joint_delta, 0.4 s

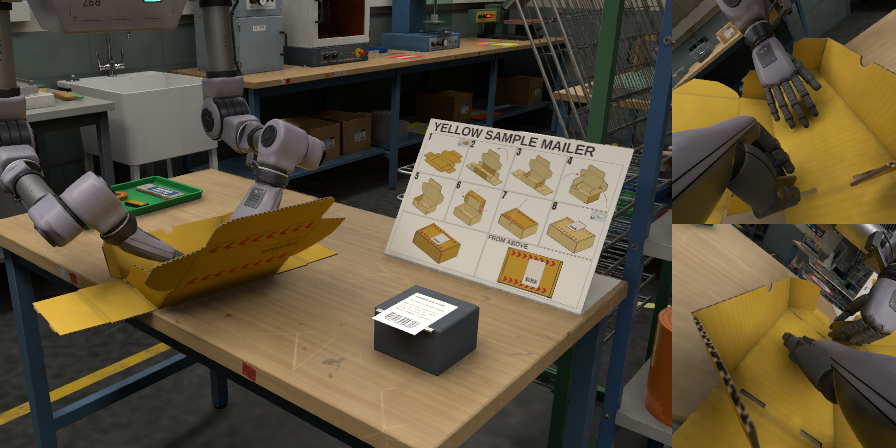R joints -8 3 88 -143 81 84, 316 -95 796, 1 -6 -100, 1 100 -6, 29, tips 56 104 74, 30 143 97, 5 153 102, -20 145 97, -44 122 85. L joints -1 -1 93 -154 87 103, 371 93 842, -6 17 -98, -22 96 18, 14, tips 15 -24 124, 21 -54 125, 5 -52 125, -11 -52 122, -29 -52 109. Torso joints 567. Base. Camera 1436 -554 1342, -74 59 -33, 62 78 0

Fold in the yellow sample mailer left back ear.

R499492505453503513485t500500500i500500500m500477519r500500500l500500500 L499499502499501500486t503467488i499514493m500507496r500504500l500502500 B500500500
